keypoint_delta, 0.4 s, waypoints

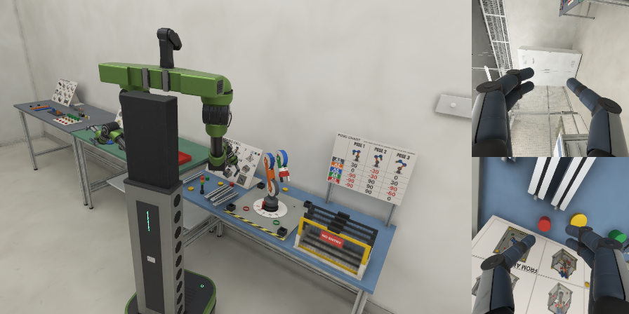R 22 962 1810, -1 100 6, -100 -1 8, 45, tips 0 -32 146, 12 30 147, -12 31 147. L -862 667 1683, -84 7 54, 6 100 -4, 49, tips 0 34 146, 12 -33 146, -12 -32 146. Base. Camera 1842, 3 41 91, 100 -6 0

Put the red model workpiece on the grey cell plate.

R512514516501499484502501488t500499500i500500500m500500500 L500500499500495501500504500t500500500i500500500m500500500 B500500500
